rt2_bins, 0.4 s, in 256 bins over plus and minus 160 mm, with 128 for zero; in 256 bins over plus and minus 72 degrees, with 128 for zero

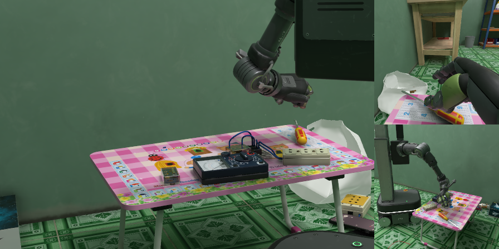R 344 -587 410, 28 -68 -68, -83 -53 19, 41, tips 16 21 113, 26 77 114, 7 79 114, -12 46 63, -26 44 58. Camera -175 918 766, 47 -85 -26, -88 -47 -5

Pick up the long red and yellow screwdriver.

0 110 142 128 131 123 111 133 128 128 128 128 128 128 128 128 128 128 128 128 128 128 128
